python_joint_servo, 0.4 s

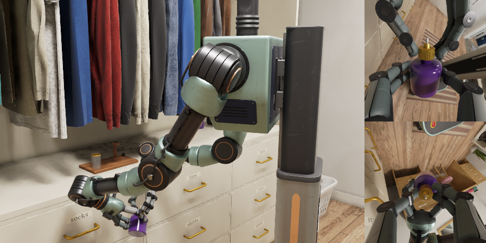R joints 10 -8 77 40 -99 -161, 425 -17 735, -22 72 -66, -92 8 39, 25, tips 0 -21 145, 12 21 146, -12 21 147. L joints 26 -8 48 33 -105 4, 417 21 708, -52 -57 -64, -84 20 50, 53, tips 0 36 145, 12 -34 147, -12 -34 147. Torso joints 695. Base. Camera -173 1046 1298, 37 -91 -20, -92 -38 0
right.servo_j([0.174, -0.136, 1.345, 0.690, -1.726, -2.809])
right.gripper.move(0.025)
right.move_thumb(0.000, -0.021, 0.145)
right.move_index(0.012, 0.021, 0.146)
right.move_middle(-0.012, 0.021, 0.147)
left.servo_j([0.455, -0.140, 0.835, 0.569, -1.836, 0.066])
left.gripper.move(0.053)
left.move_thumb(0.000, 0.036, 0.145)
left.move_index(0.012, -0.034, 0.147)
left.move_middle(-0.012, -0.034, 0.147)
torso.move(0.695)
base.move(0.000, 0.000, 0.000)

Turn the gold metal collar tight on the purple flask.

right.servo_j([0.182, -0.131, 1.326, 0.698, -1.719, -2.716])
right.gripper.move(0.021)
right.move_thumb(0.000, -0.021, 0.146)
right.move_index(0.012, 0.015, 0.146)
right.move_middle(-0.012, 0.019, 0.147)
left.servo_j([0.455, -0.140, 0.836, 0.570, -1.837, 0.066])
left.gripper.move(0.038)
left.move_thumb(0.000, -0.003, 0.131)
left.move_index(0.012, -0.002, 0.136)
left.move_middle(-0.012, -0.001, 0.136)
